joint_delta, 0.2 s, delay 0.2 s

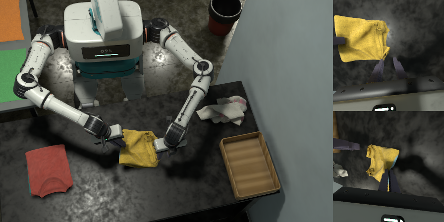R joints 111 17 -112 83 -54 58 54, 503 33 91, 0 41 -91, 0 -91 -41, 5. L joints 104 33 -102 68 107 -87 -136, 573 210 94, 0 -11 -99, -17 98 -11, 36. Torso joints 199. Base. Camera 1182 7 1882, -41 12 -90, 13 99 7

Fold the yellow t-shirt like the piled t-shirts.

R547463522448526585512502 B500500500
